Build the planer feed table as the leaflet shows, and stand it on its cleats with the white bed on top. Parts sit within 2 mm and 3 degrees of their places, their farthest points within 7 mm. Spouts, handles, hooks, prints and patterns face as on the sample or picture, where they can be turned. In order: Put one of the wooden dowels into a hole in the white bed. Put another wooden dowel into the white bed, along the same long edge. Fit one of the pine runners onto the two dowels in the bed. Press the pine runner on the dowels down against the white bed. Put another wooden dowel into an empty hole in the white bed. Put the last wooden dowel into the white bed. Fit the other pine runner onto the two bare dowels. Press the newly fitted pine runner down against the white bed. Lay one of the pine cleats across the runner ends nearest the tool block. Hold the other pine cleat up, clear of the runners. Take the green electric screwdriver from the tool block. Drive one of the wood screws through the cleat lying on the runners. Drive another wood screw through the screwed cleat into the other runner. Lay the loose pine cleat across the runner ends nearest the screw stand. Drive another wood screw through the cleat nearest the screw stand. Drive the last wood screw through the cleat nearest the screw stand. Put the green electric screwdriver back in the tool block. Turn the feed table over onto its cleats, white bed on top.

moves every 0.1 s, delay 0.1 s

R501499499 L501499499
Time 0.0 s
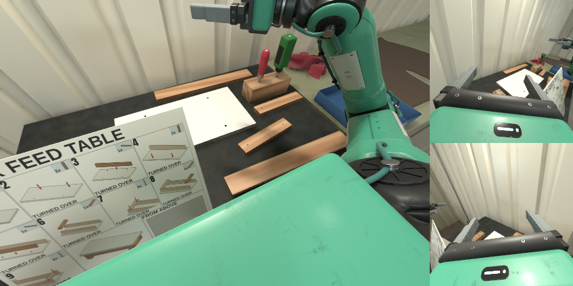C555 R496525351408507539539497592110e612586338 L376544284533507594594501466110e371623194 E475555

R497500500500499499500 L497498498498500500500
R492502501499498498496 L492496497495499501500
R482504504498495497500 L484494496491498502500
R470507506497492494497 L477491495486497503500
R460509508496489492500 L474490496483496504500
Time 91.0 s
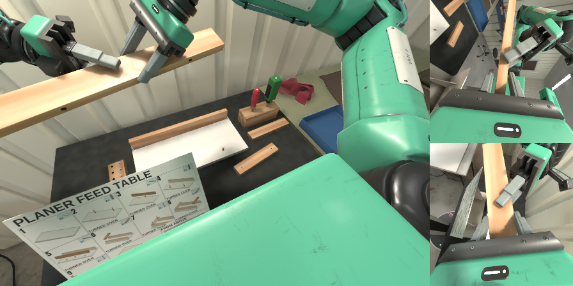C555 R459548329431569477441466573058e585537356 L453548327596526489522406474033e354546254 E475555

hold
L501499499501500501467
hold
L501499498500500500500
hold
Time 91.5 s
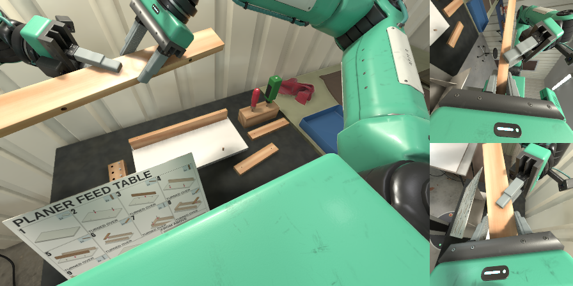C555 R459548329431569477441466573058e585537356 L453548327596525489522406474019e354546254 E475555

hold
hold
R501500499501500500524
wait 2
R500499498
R501496497
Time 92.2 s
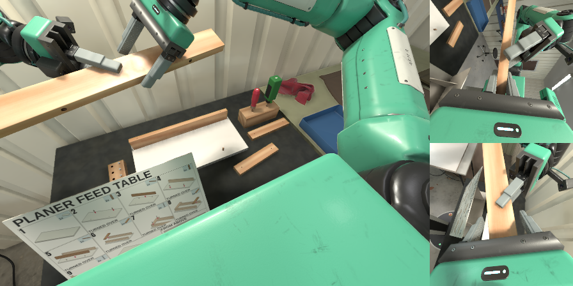C555 R459548329431569477441465572082e585537356 L453548327596526489522406474018e354546254 E475555

R502490496
R506484495500500501500
R512478494500500502500
R521482497500499504488 L502502499501500500500
R529494503500497508500 L504508499503500502500
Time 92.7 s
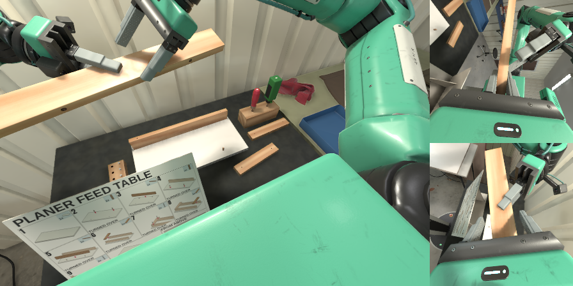C555 R462542327430568477441464572082e587535355 L453548327596525489522406474018e354546254 E475555

R536508510499495511474 L507518501507501504500
R540517515499494511500 L510528503510503506500
R538526518498494508460e545533478 L511538503513503508500
R531535520497494503500 L511542503515503508500
R524541520496494499472 L511543502515503509500
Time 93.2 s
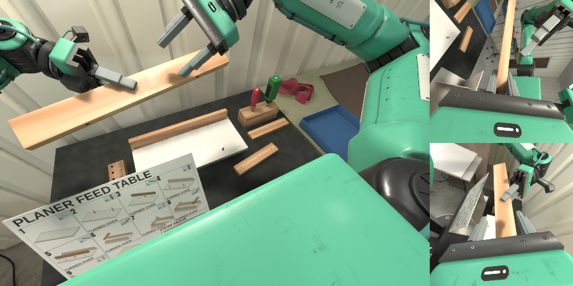C555 R480547334422555469442456568055e609550346 L457561328593536491530413460018e355549256 E475555

R519544521495495496500 L510543503515504509500e505505509
R516546521495495494490e503515497 L511543503515504509500
R514547521495496492500 L512543503515503509500
R512547521496497490491 L512542503516503509500
R510549521496498489500 L511543503515503509500
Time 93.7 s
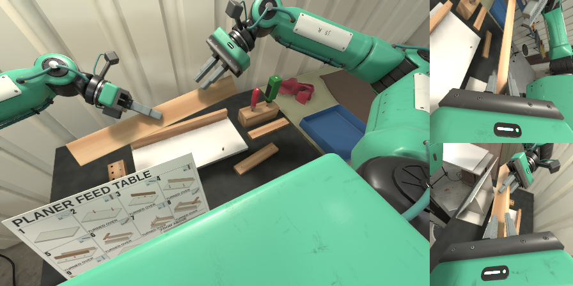C555 R490571346430557457433466566017e616560341 L464585331584553498540435436018e358552261 E475555

R509549522496499489493 L510542504515503509500
R509549522497499489500 L510542504515504509500
R510548522498500489500e487507508 L511542504515504509500
R512547523498501490500 L511541504515503509500
R513546523499502491500e493505504 L511540504515503509500e512498516
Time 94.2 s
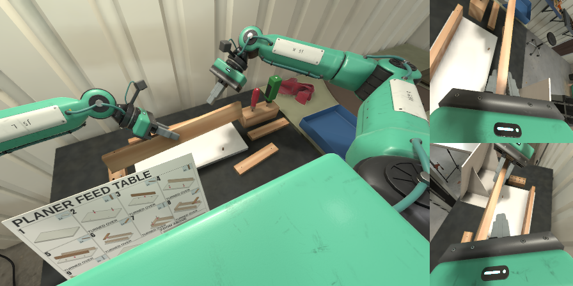C555 R496598359443566451426485566000e611566344 L470610334574567509544463418018e362556267 E475555

R514547523500502492500e489511505 L511540504515503509500
R514542522500502493500 L509536503514503508500
R512536519500502493500 L507531502511502507500
R509527514500502495500 L505526501508502505500
R504516507501501497500 L503523501506501504500
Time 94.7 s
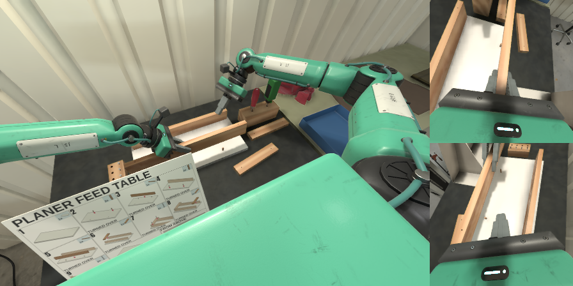C555 R503622372451573451427497569000e606572346 L476631336563574524543493410018e369554276 E475555

R501507502 L502519500504501502500
L501511498
R500499499 L500505497501500500500
hold
hold
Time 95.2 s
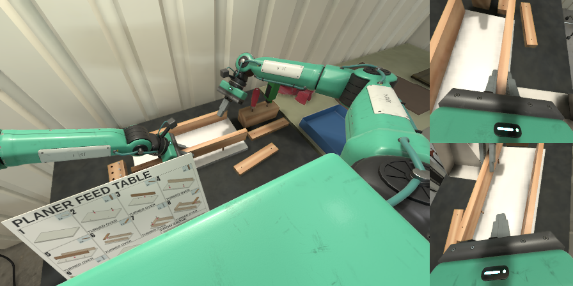C555 R504627375453574452428499569000e605573346 L477641337561574528541500409018e372557279 E475555

hold
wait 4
R499498498 L499498498
hold
L499498498
hold
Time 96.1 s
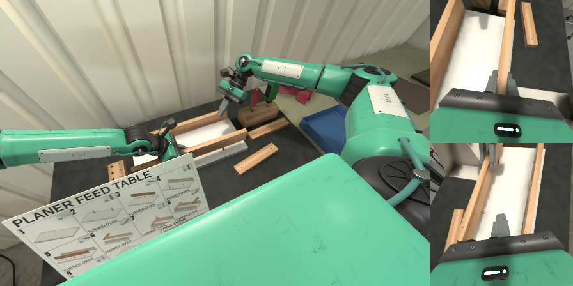C555 R504627375453574452428499569000e605573346 L477640337561574528542500409018e372557279 E475555

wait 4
L500503498500499499500
L500507497
L499509497501499499500
L499507498501499499500
L499503498
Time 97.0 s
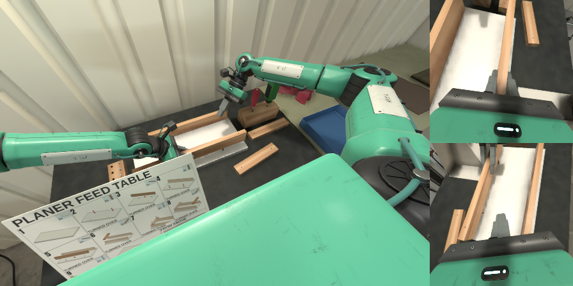C555 R504627375453574452428499569000e605573346 L477643337561574529543500410018e372560278 E475555

hold
hold
L500501498501499499500
L500504498
L500506498
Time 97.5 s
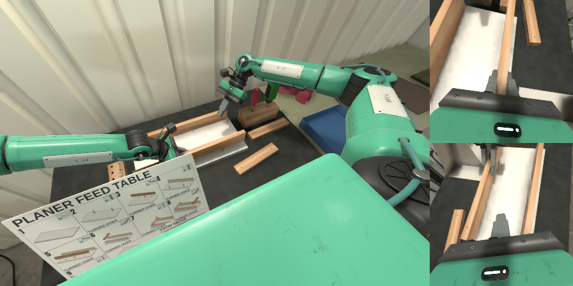C555 R504627375453574452428499569000e605573346 L476645337561573530544500410018e372561278 E475555

R499499499 L500508498
L500510498e502507501
L500512499501500497500
hold
hold
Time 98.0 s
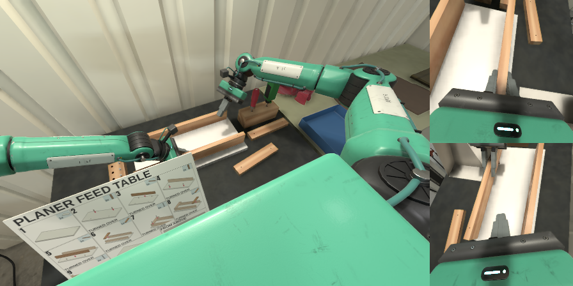C555 R503627375453574452428498569000e604573347 L476647338561574530544500410019e372562280 E475555

L499507498
L499502498
L499495498500500499500
L499488498
L500484498
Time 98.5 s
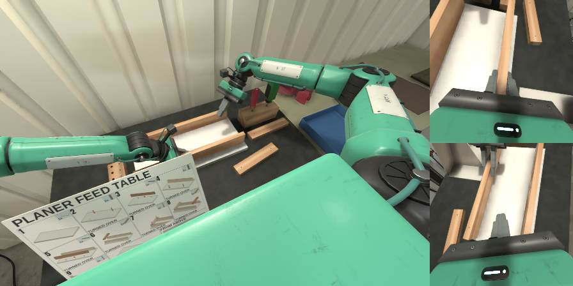C555 R503627375453574452428499569000e604573346 L476646337561573529544500410018e372562278 E475555

L500486498
hold
L500498498
hold
hold
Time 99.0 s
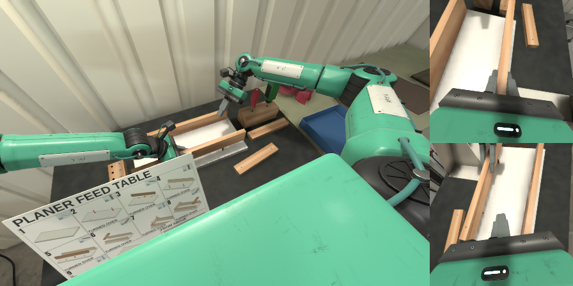C555 R504627375453574452428499569000e605573346 L476642337562573530544500410018e371560278 E475555

hold
hold
hold
L499503498501500499500
L498507498502500499500e499504499
L498508498502500498500
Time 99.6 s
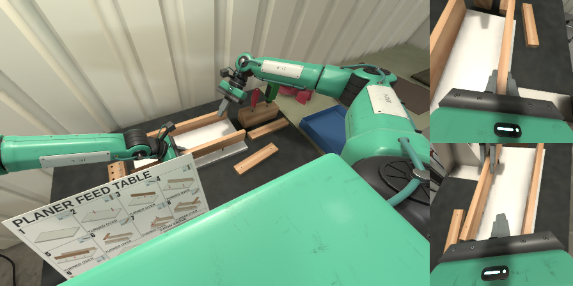C555 R504627375453574452428499569000e605573346 L476643337562572530544500410018e371560278 E475555

L499505498
L500503498501500499500
L500500498
hold
hold
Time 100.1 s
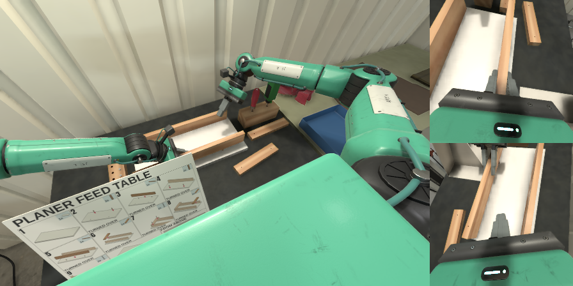C555 R504627375453574452428499569000e605573346 L476646337563571531544501410018e371562277 E475555

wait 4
L501502498
L501504498
L501508498
L501511498
L501515498
L500518498
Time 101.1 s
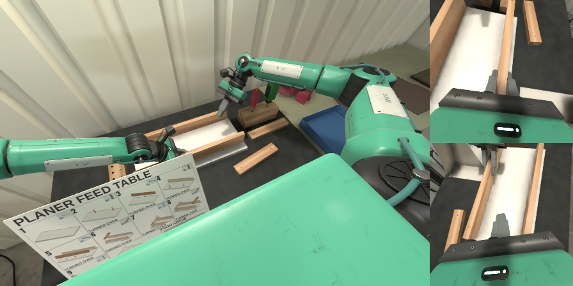C555 R504627375453574452428498569000e604573347 L476646337562572532544502410019e371563278 E475555

L500518498
L500518498499500498500
hold
hold
L500511498
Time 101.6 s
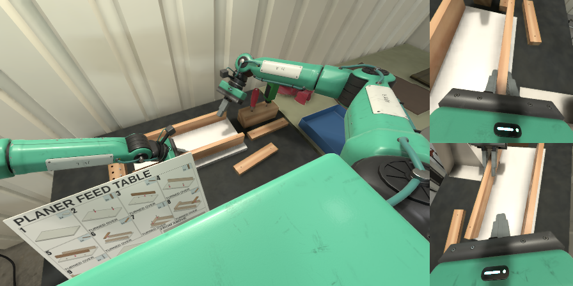C555 R503627376453574452428499569000e604573347 L476647337563572531543501410019e371563279 E475555

L499506498
L499499498
L499492498
L499488498e498492499
L500486498
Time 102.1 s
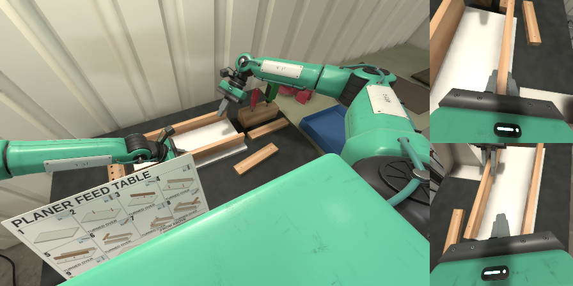C555 R504627375453574452428499569000e604573346 L476646336563571531543500410019e371563276 E475555

L500491498
hold
hold
hold
hold
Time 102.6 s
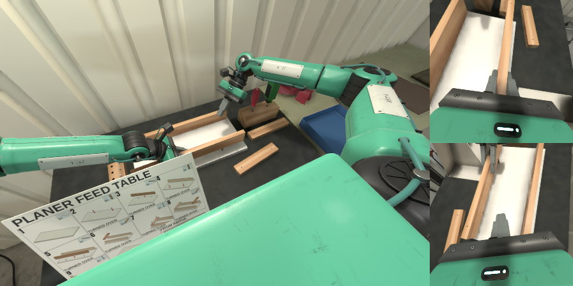C555 R504627375453574452428499569000e605573346 L476643337563571531544501410019e370561277 E475555

hold
hold
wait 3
L499503497501500499500
L498507497502500499500
L497507497502500498500
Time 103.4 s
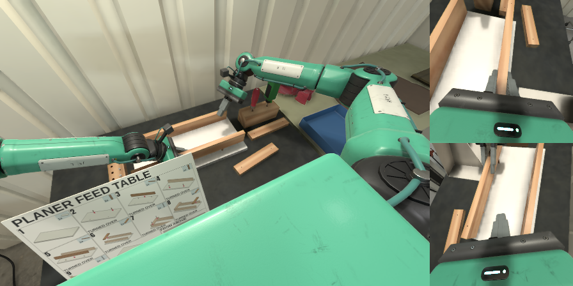C555 R504627375453574452428499569000e605573346 L476644336564570532543501410019e370561276 E475555

L498506497
L499503498501500499500
L499503498
hold
hold
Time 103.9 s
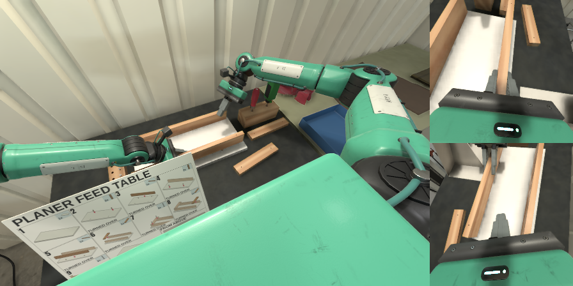C555 R504627375453574452428499569000e604573347 L475645337565569533543502410019e369564276 E475555

L499505498
L498507498
L498510498
L498514498
L498517498
L498521499
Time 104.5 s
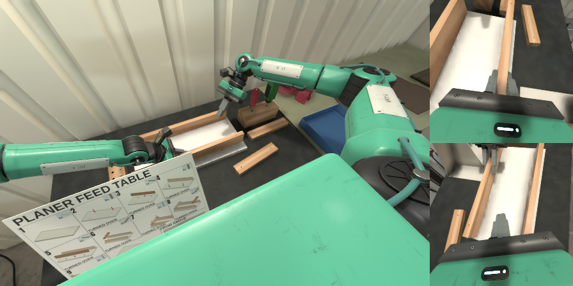C555 R503627375453574452428498569000e604573347 L475646337565569533543503410019e369564276 E475555

L498524499
L498526499
L498527499
hold
hold
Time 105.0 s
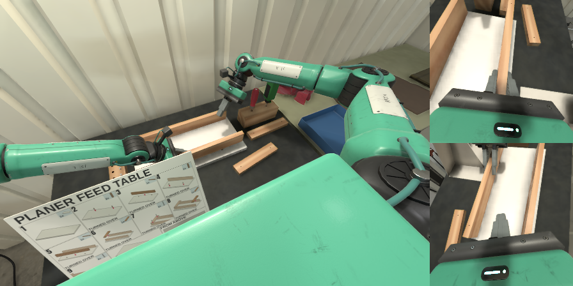C554 R503627376453574453428498569000e603573349 L474646338564569534543503410019e369565277 E475555

L498522498
L498517498e502507501
L498510498
L498503498
L498499498
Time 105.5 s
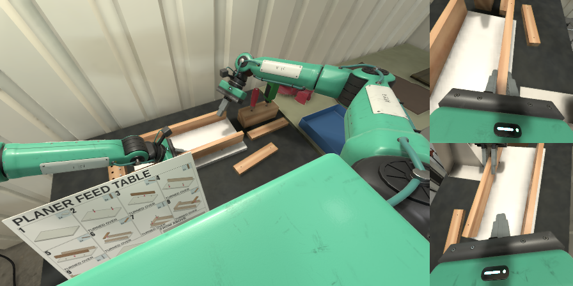C555 R503627376453574452428499569000e604573347 L475645337565569533543502410019e369563276 E475555

L499496498
hold
hold
hold
hold
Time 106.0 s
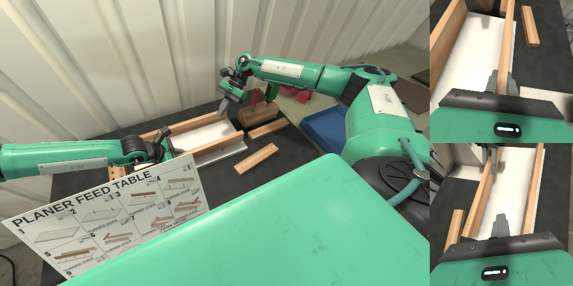C555 R504627375453574452428499569000e605573346 L475645336565568533543502410019e369563275 E475555

hold
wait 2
L501498499
L502497500499501499500
hold
L501498500499500499500
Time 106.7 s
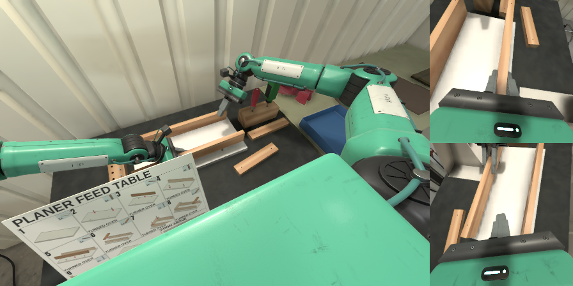C555 R504627375453574452428499569000e605573346 L475644337566568532543501410019e370562276 E475555

hold
L500499498500500500500
hold
hold
hold
L501501498
